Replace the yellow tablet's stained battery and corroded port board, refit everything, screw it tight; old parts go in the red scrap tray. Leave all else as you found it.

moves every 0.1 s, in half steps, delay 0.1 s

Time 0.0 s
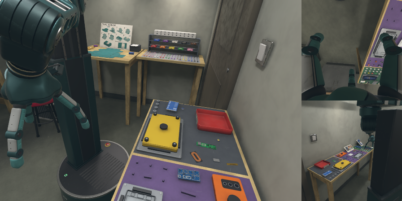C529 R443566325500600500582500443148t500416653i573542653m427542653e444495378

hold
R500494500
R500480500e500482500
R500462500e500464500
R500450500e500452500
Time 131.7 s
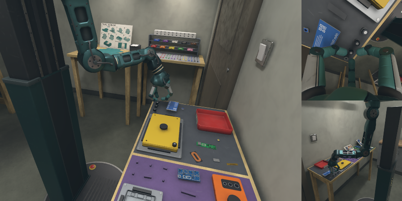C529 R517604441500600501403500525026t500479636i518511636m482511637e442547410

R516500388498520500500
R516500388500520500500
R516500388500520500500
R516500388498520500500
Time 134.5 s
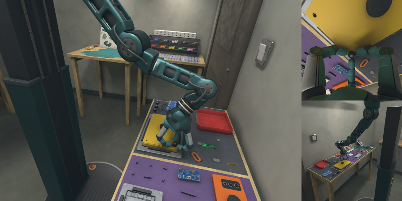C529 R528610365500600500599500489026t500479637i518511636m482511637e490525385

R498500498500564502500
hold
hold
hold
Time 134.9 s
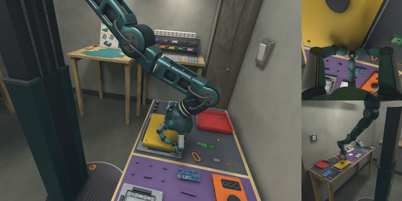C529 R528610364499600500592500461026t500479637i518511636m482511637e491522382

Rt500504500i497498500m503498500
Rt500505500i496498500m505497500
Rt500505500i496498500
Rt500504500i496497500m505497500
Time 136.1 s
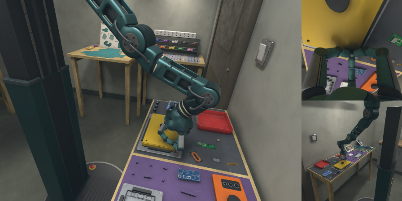C529 R528610364500600500593500464010t500487635i512507636m488507636e490523382

R500498500500410500500
R500500500500388500500
R500500502500384500500
R500500502500384500500
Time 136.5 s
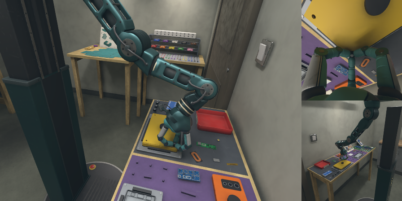C529 R528610364500600500590500544010t500487635i512507636m488507636e486529390

R500500502500386500500
R500500502500386500500
R498500502500384500500
R498500500500384498500
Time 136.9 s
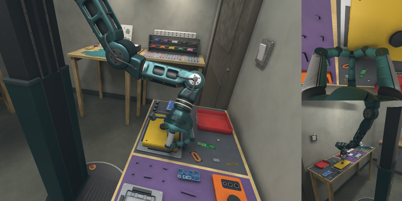C529 R528610364500600501538499592010t500487635i512507636m488507636e473538397

R498500500500384498500
R498500502500384498500
R498500502500386498500
R498500500500392498500
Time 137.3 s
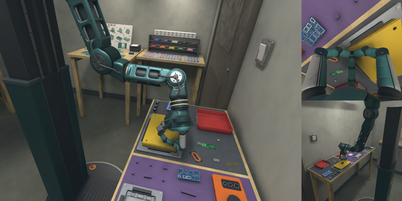C529 R528610365500600500449500586010t500487635i512507636m488507636e458544400

R498500500500400498500
R500498500500432498500
R500498500502470498500
hold
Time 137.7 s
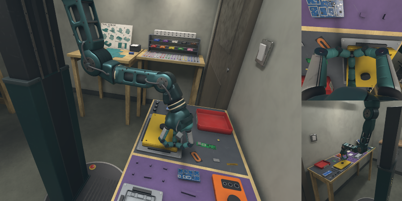C529 R528610365500600499420501560010t500487635i512507636m488507636e453546400

R500498500502500500500
Rt500510493i483491486m517490486
R500500500500506500500t500504497i492496495m508496495
R500500500500512500500t500499500i500500501m500500501
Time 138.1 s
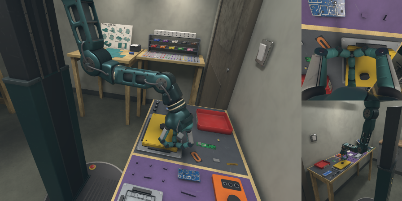C529 R528610364500600500421500562011t500487635i512507636m488507637e453546400

R500500500500528500500i501501500m499501500
R500500500500546500500t500498500i502501500m498501500
R500502500502572500500t500498500i502501499m498501499
R500502502500596502500t500495499i504502499m496502499
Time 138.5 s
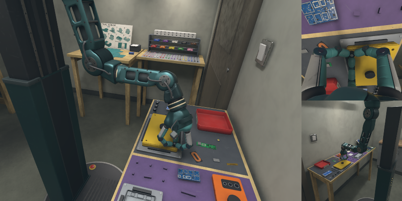C529 R528610364500600500444500583015t500484636i514508637m486508637e456545400

R500500502500608500500t500494500i504502500m495503499
R502498500500612500500t500496501m497502500
R502500500500612500500
R504498499500612500500
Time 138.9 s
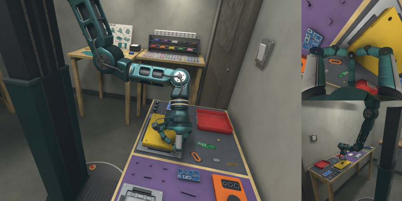C529 R528610365500600500519500598025t500479636i518510636m482510636e468541398

R502500500500610500500
R502500500500610502500
R500500500500612502500
R500498500500612500500
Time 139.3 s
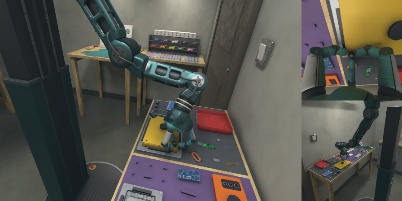C529 R528610365500600500584500554025t500479637i518510637m482510637e483532392

R500498498500610500500
R500498498500610500500
R500498498502610500500
R500500498502610500500
